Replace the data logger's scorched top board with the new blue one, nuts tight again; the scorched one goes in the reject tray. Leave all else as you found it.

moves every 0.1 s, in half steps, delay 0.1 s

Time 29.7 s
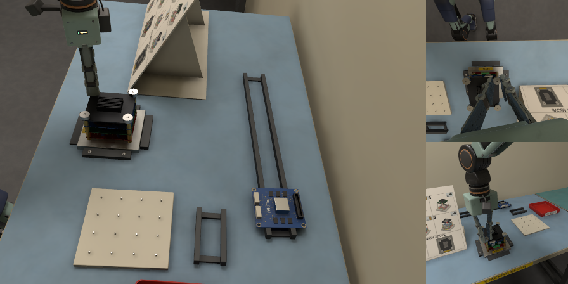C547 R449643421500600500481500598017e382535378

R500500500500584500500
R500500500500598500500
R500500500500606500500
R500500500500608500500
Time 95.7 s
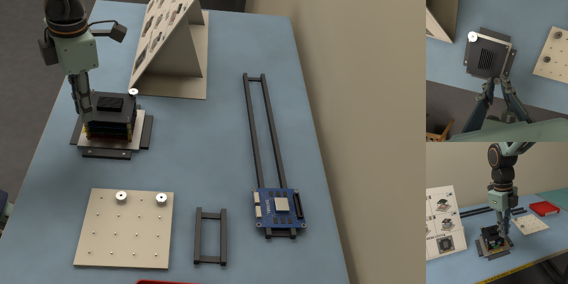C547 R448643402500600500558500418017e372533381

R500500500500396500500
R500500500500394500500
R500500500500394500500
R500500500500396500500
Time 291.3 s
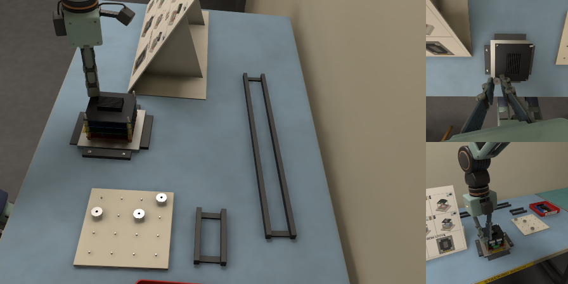C547 R449643422500600500514500401017e378535387

R500500500500606500500
R500500500500608500500
R500500500500606500500
R500500500500606500500
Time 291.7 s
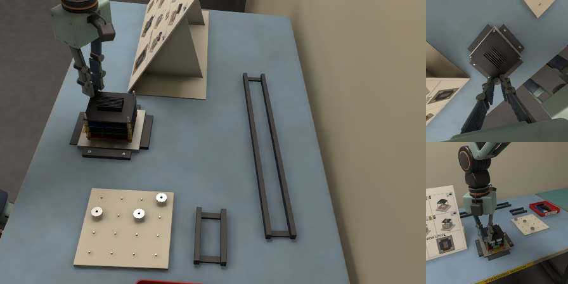C547 R449643422500600500438500422017e378535388

R500500500500608500500
R500500500500606500500
R500500500498606499500
R500500500498604499500
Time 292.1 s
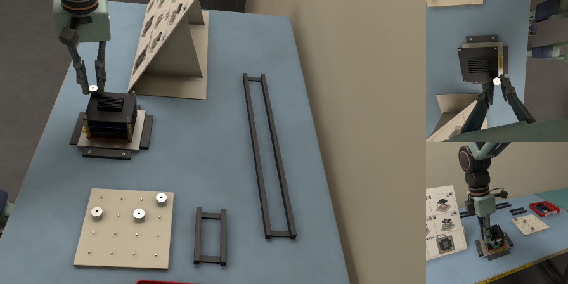C547 R449643422500600500400500491017e378535388

R500500500500604500500
R500500500501590498500
R500500500501572498500
R500500500500540500500
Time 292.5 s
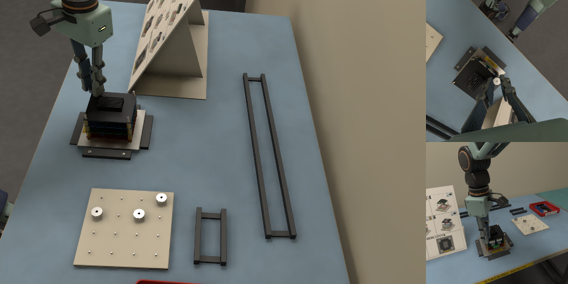C547 R449643422500600500421500561017e377535388

R500500500500514500500
hold
hold
R500500500500470500510
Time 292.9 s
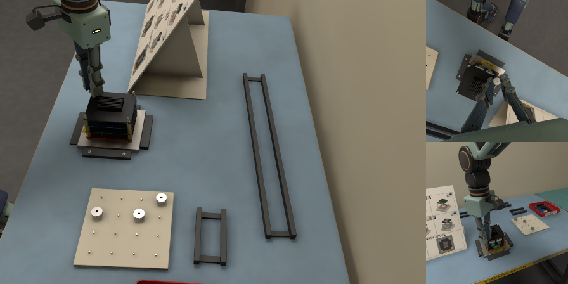C547 R449643422500600500434500575017e377535388

R500500500500438500500
R500500500500416500500
R500500500500404500500
R500500500500396500500
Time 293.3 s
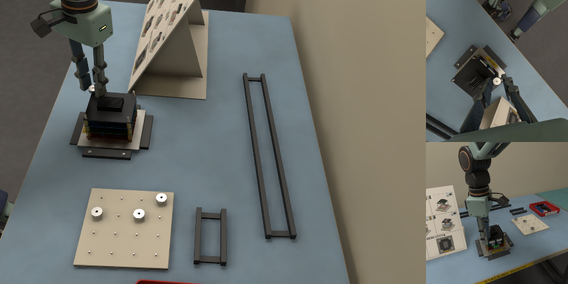C547 R449643422500600500410500543027e377535388

R500500500500394500500
R500500500499394502500
R500500500499394502500
R500500500500394500500
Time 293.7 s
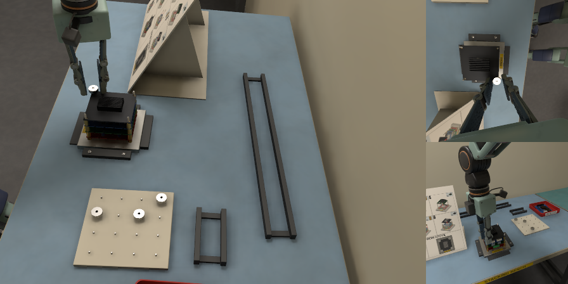C547 R449643422500600500406500465027e378535388

R500500500500394500500
R500500500500394500500
R500500500500392500500
R500500500500394500500e499500504
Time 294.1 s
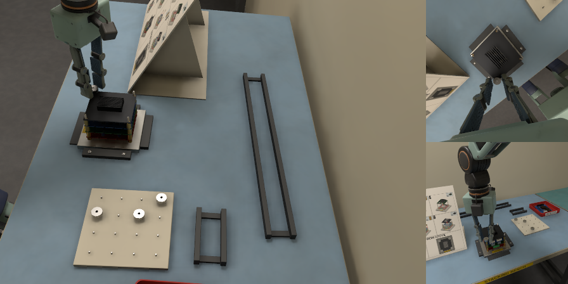C547 R449643422500600500460500408027e378535387

R500500500499394502500
R500500500499396502500
R501500498500394500500
R500500500502394501500
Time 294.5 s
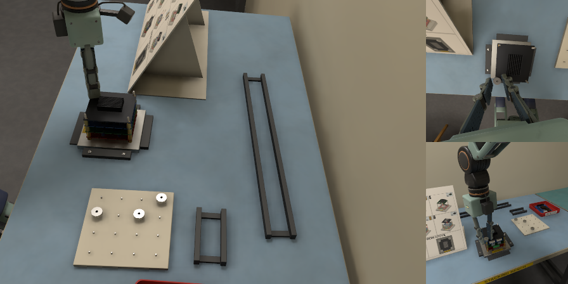C547 R449643422500600499539499408027e378535387

R500500500500396500500
R500500500500394500500
R500500500500392500500
R500500500500392500500
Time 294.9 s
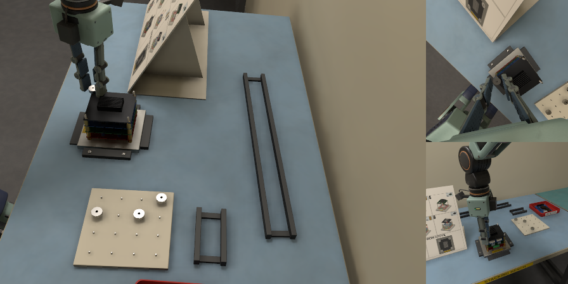C547 R449643422500600500593500464027e378535387

R500500500500396500500
R500500500500394500500
R500500500499396502500
R500500500500394500500
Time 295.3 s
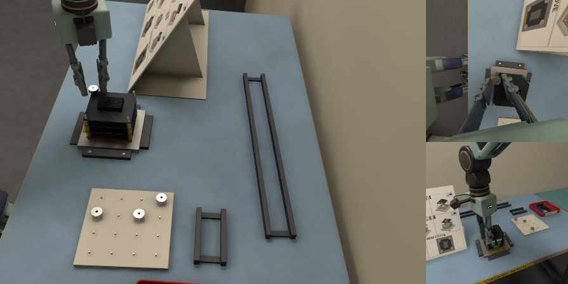C547 R449643422500600500590500543027e378535386

R500500500500394500500
R500500500500396500500
R500500500500398500500
R500500500500410500500
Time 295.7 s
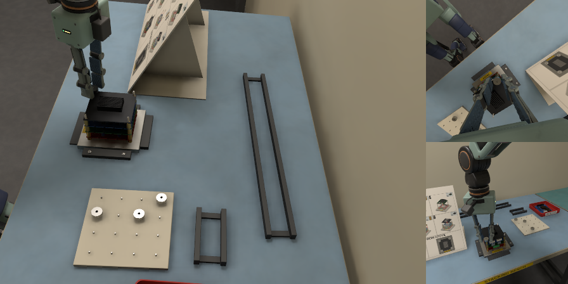C547 R449643422500600500531500595027e379535386

R500500500500432500485
R500500500500490500500
R500500500500544500500
R500500500500580500500
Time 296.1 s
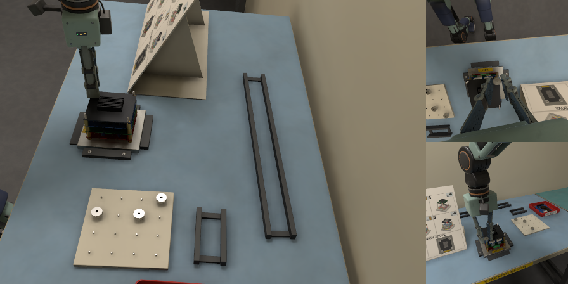C547 R449643422500600500488500599018e379535385

R500500500500598500500
R500500500500606500494
R500500500500606500500
R500500500498604499500
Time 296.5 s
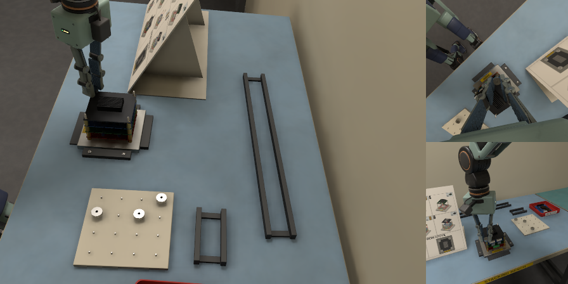C547 R449643422500600500555500583017e379535386

R500500500498604499500
R500500500500606500500
R500500500501606498500
R500500500501606498500
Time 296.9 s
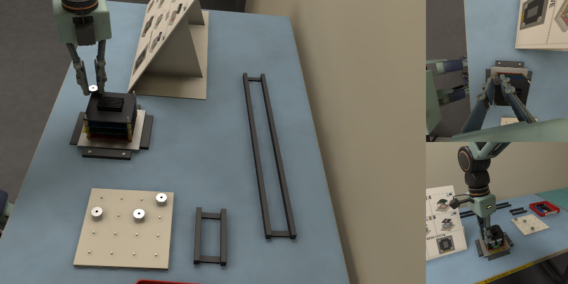C547 R449643422500600500598500518017e379535386

R500500500500606500500
R500500500500606500500
R500500500500606500500
R500500500500606500500
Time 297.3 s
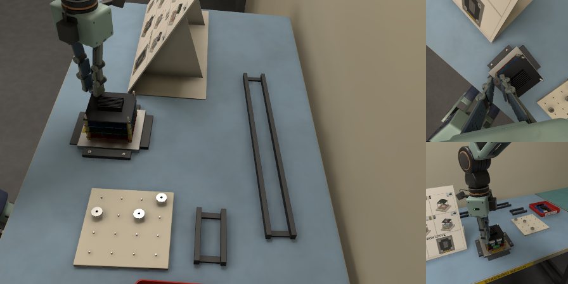C547 R449644422500600500581500442017e378535386

R500500500500604500500
R500500500500606500500
R500500500500606500500
R500500500500606500500
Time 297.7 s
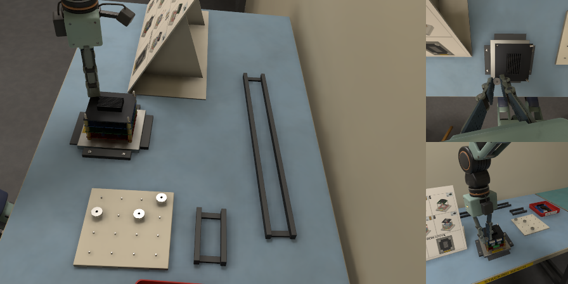C547 R449644422500600500514500401017e378535387

R500500500500606500500
R500500500498606499500
R500500500498606499500
R500500500500606500500
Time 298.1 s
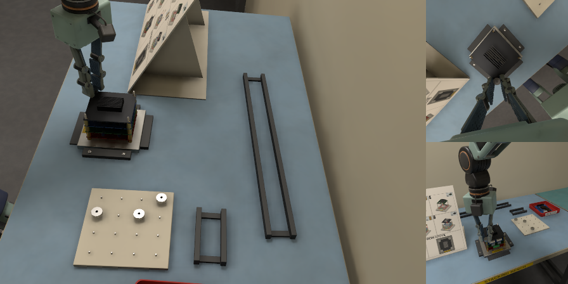C547 R449644422500600500438500422017e378535387

R500500500501606498500
R500498500501606498500e492500507
R500498500500604500500
R500498500500606500500
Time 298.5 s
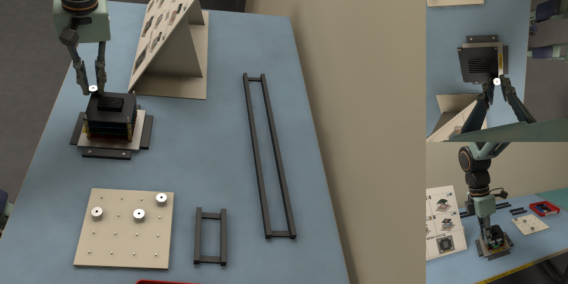C547 R449644422500600500401500490017e378535388

R500500500500604500500
R500498500498592499500
R500498500498572499500
R500498500500540500500
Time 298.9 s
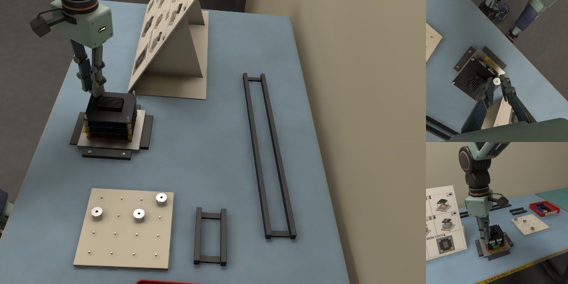C547 R449644422500600500421500561017e377535389

R500498500500512500500
hold
hold
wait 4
R500496500500472500510
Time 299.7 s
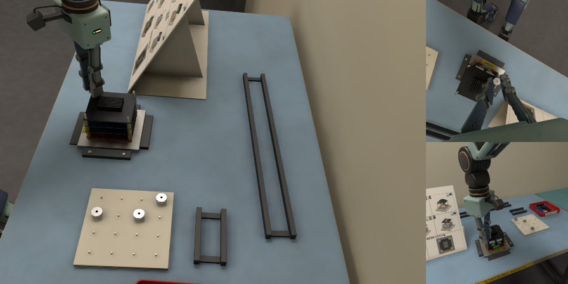C547 R449644422500600500433500574017e377535389

R500496500500440500500
R500498500500416500500
R500500500500402500500
R500500500500396500500
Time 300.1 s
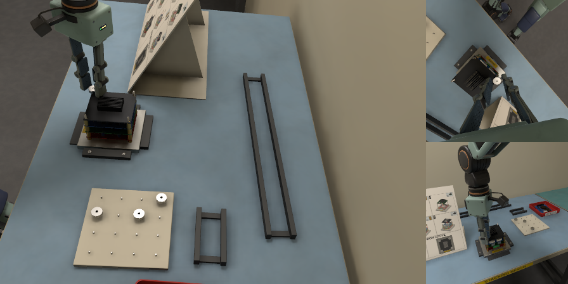C547 R449643422500600500409500542027e377535389

R498500499500396500500
R500502500500394500500
R500500500500394500500
R500500500499396502500
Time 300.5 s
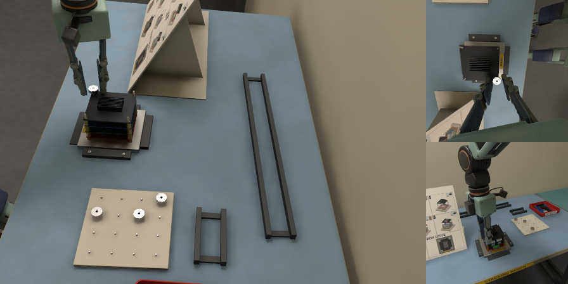C547 R449643422501600500406501465027e377535388

R500500500499396502500
R500500500499392502500
R501500498500394500500
R500500500502394501500
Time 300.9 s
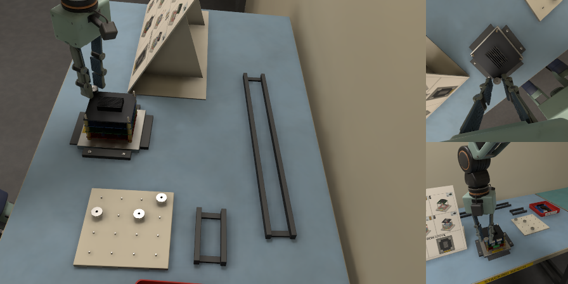C547 R449643422500600499460499408027e378535388

R500500500502396501500
R500500500500394500500
R500500500500394500500
R499500502500394500500
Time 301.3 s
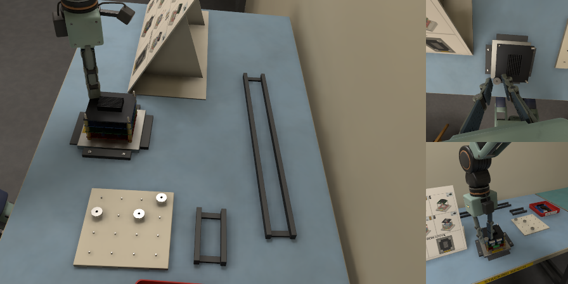C547 R449643421500600500539500408027e378535387

R500500500500394500500
R500500500500394500500
R500500500500394500500
R500500500500394500500
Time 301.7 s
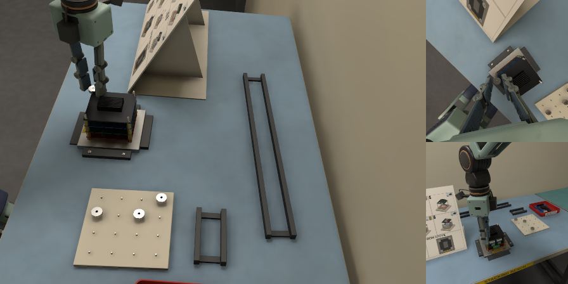C547 R449643422500600500593500464027e378535386

R500500500500396500500
R500500500500396500500
R500500500498394499500
R500500500498394499500
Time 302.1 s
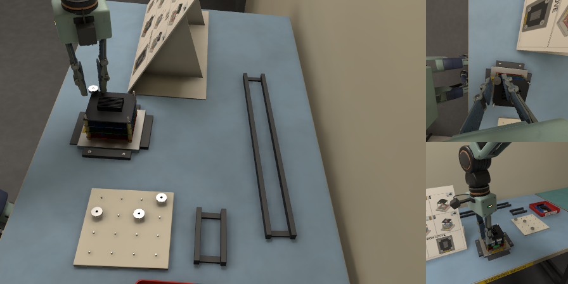C547 R449643422500600500590500543027e379535386

R500500500500394500500
R501500498500394500500
R500500500500398500500
R500500500500410500500
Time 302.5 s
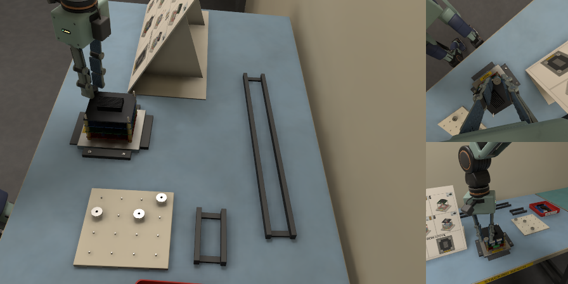C547 R449643421500600500531500595027e379535385

R500500500499434502482
R500500500500486500500
R500500500500540500500
R500500500500576500500
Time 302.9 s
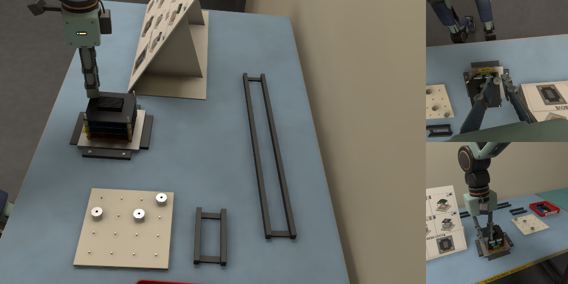C547 R449643421500600500488500599020e379535385

R500500500500596500500
R500500500500600500500
R500500500500600500500
R500500500500602500500
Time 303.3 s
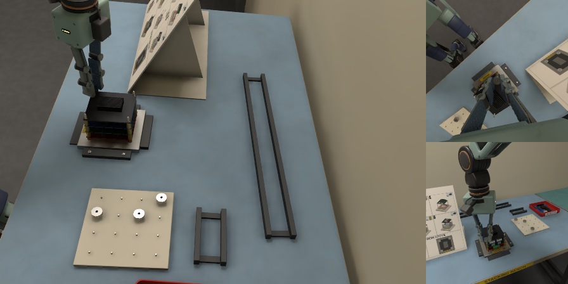C547 R449643421500600500551500586017e379535385

R500500500500602500500
R500500500500600500500
R500500500500600500500
R500500500498602499500
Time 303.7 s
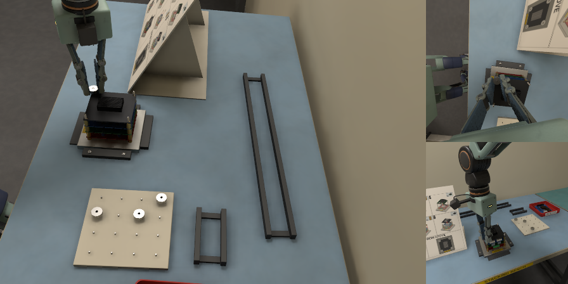C547 R449643421500600500596500526017e379535386

R500500500498600499500
R500500500500600500500
R500500500501600498500e494500508
R500500500501600498500
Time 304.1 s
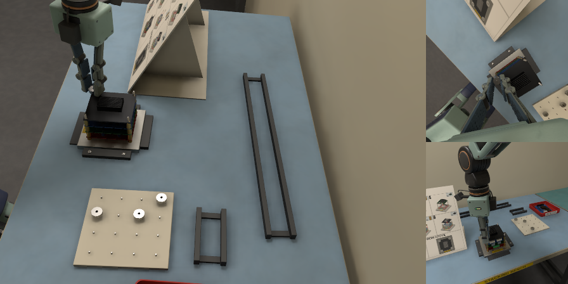C547 R449643421500600500587500451017e379535386

R500500500500600500500
R500500500500602500500
R500500500500598500500
R500500500500588500500
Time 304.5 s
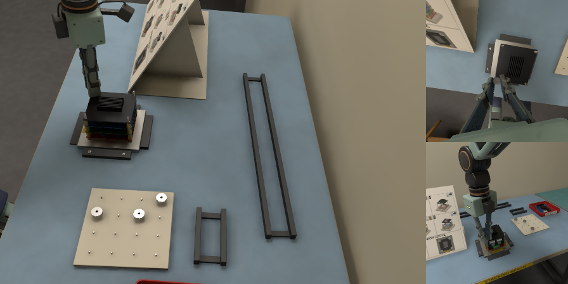C547 R449643422500600500530500405017e378535387

R500500500500572500500
R500500500498548499500
R500500500498530499500
R500500500500522500500
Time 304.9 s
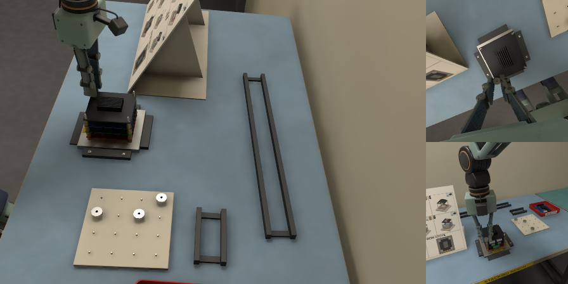C547 R449643422500600500477500403017e378535388

R500500500500522500500
R500500500500522500500
R500500500500522500500
R500500500500522500500
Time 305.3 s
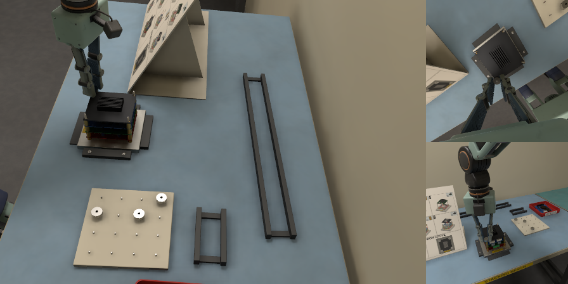C547 R449643422500600500461500408017e378535388

R500500500500522500500
R500500500500522500500
R500500500500522500500
R500500500500522500500
